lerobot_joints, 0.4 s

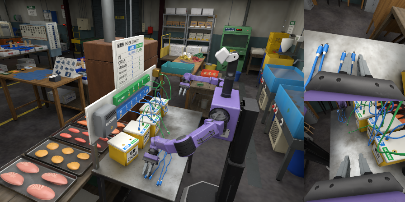R joints 109 95 73 98 107 101 -115, 427 -387 228, 7 76 -64, 100 -9 1, 28. L joints 85 66 61 109 -96 -120 3, 429 469 19, 3 76 -65, 100 -5 -1, 20. Torso joints 794. Base. Camera 104 1255 929, 32 -84 -43, -93 -37 3
{"right_j1.pos": 108.8, "right_j2.pos": 94.8, "right_j3.pos": 72.8, "right_j4.pos": 98.2, "right_j5.pos": 106.8, "right_j6.pos": 101.4, "right_j7.pos": -114.7, "right_grip.pos": 30, "left_j1.pos": 84.9, "left_j2.pos": 65.7, "left_j3.pos": 60.8, "left_j4.pos": 108.6, "left_j5.pos": -96.3, "left_j6.pos": -120.1, "left_j7.pos": 2.9, "left_grip.pos": 22, "t1.pos": 794.3, "forward.pos": 0.0, "left.pos": 0.0, "turn_left.pos": 0.0}

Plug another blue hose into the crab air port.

{"right_j1.pos": 108.8, "right_j2.pos": 94.8, "right_j3.pos": 72.8, "right_j4.pos": 98.2, "right_j5.pos": 106.8, "right_j6.pos": 101.4, "right_j7.pos": -114.7, "right_grip.pos": 30, "left_j1.pos": 85.0, "left_j2.pos": 65.8, "left_j3.pos": 60.7, "left_j4.pos": 108.8, "left_j5.pos": -96.5, "left_j6.pos": -120.0, "left_j7.pos": 3.0, "left_grip.pos": 0, "t1.pos": 794.2, "forward.pos": -0.1, "left.pos": 0.0, "turn_left.pos": 0.0}
